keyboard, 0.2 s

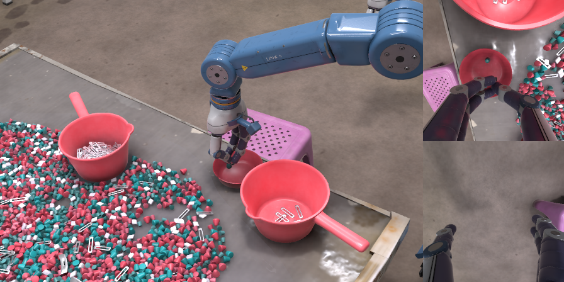R 400 869 1412, 0 100 0, -62 0 -78, 126, tips 0 -75 146, 12 74 147, -12 74 147. L -28 827 889, -1 100 1, -72 0 -69, 0, tips 0 5 144, 12 -4 145, -12 -4 146. Camera 891, -5 66 75, 100 8 0

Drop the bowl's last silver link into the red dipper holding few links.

L> d1 r9 s1
